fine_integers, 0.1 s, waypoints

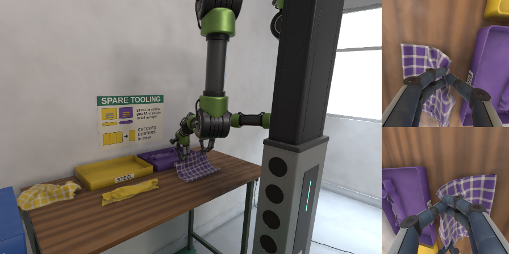R 446 -126 947, 29 6 -96, -96 -3 -29, 0, tips 0 -6 144, 12 4 146, -12 4 146. L 451 38 928, 9 -4 -100, 100 -1 9, 0, tips 0 9 146, 12 -8 147, -12 -5 147. Base. Camera -430 777 1344, 73 -66 -21, -66 -75 4
44611,-12560,94686,-20864,20001,-2473,0,0,-639,14438,1151,417,14618,-1152,432,14610,45146,3769,92840,21672,21431,473,0,0,914,14632,1152,-756,14741,-1151,-524,14722,0,0,0

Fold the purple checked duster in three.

45336,-12154,99536,-20584,19835,-2182,0,0,1731,13063,1151,-1476,13573,-1151,-1473,13580,45170,4559,98002,20755,20883,1041,0,0,-1910,12975,1151,1488,13587,-1151,1548,13559,-25,0,1
